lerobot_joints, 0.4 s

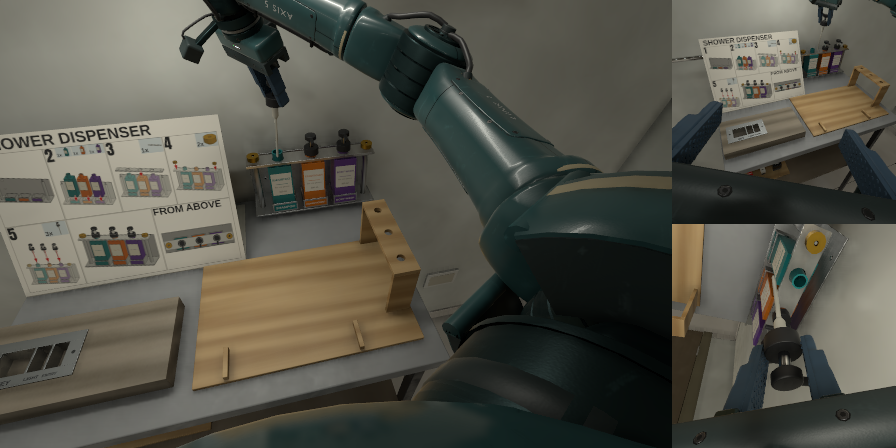R joints 94 32 -73 61 -120 112 -76, 603 -337 308, 10 -36 -93, 99 11 7, 32. L joints -31 52 85 133 -47 82 -33, 262 330 404, 62 -72 -32, -79 -59 -18, 110. Torso joints 483. Base. Head -40 44. Camera 92 -53 535, 55 -46 -69, -64 -77 0
{"right_j1.pos": 94.4, "right_j2.pos": 32.3, "right_j3.pos": -72.5, "right_j4.pos": 60.8, "right_j5.pos": -119.6, "right_j6.pos": 112.2, "right_j7.pos": -75.7, "right_grip.pos": 29, "left_j1.pos": -30.9, "left_j2.pos": 51.6, "left_j3.pos": 84.6, "left_j4.pos": 132.9, "left_j5.pos": -47.4, "left_j6.pos": 81.5, "left_j7.pos": -33.4, "left_grip.pos": 100, "t1.pos": 482.8, "forward.pos": 0.0, "left.pos": 0.0, "turn_left.pos": 0.0, "pan.pos": -40.1, "tilt.pos": 43.9}

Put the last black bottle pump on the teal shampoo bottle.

{"right_j1.pos": 97.8, "right_j2.pos": 24.1, "right_j3.pos": -81.2, "right_j4.pos": 44.2, "right_j5.pos": -121.3, "right_j6.pos": 104.6, "right_j7.pos": -90.2, "right_grip.pos": 0, "left_j1.pos": -30.9, "left_j2.pos": 51.8, "left_j3.pos": 84.8, "left_j4.pos": 132.7, "left_j5.pos": -47.3, "left_j6.pos": 81.6, "left_j7.pos": -33.3, "left_grip.pos": 100, "t1.pos": 482.3, "forward.pos": 0.0, "left.pos": -0.1, "turn_left.pos": 0.0, "pan.pos": -40.1, "tilt.pos": 43.9}
